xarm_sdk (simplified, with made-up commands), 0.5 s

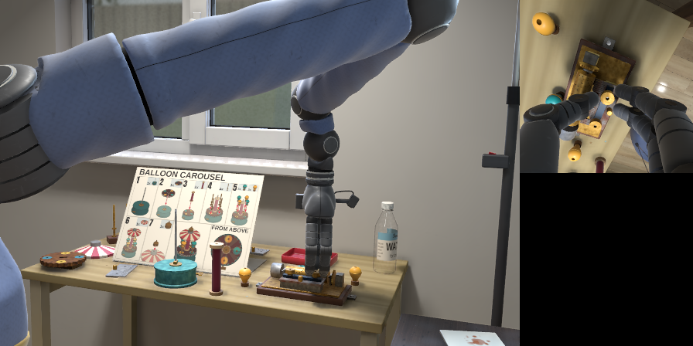R 767 -375 76, 0 1 -100, -92 -40 -1, 21, tips 0 -22 177, 15 21 179, -15 21 178. Camera -418 -803 446, 89 43 -14, 43 -90 2
arm.set_servo_cartesian([767.5, -375.1, 75.8, -179.7, 0.5, -66.4])
arm.set_gripper_position(118)
arm.move_thumb(0.0, -22.5, 176.7)
arm.move_index(15.2, 21.3, 178.5)
arm.move_middle(-15.2, 20.9, 177.6)

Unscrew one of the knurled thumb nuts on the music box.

arm.set_servo_cartesian([767.1, -377.0, 75.3, -180.3, 0.8, -121.0])
arm.move_thumb(0.0, -22.5, 176.5)
arm.move_index(15.2, 21.7, 178.6)
arm.move_middle(-15.2, 20.2, 177.7)
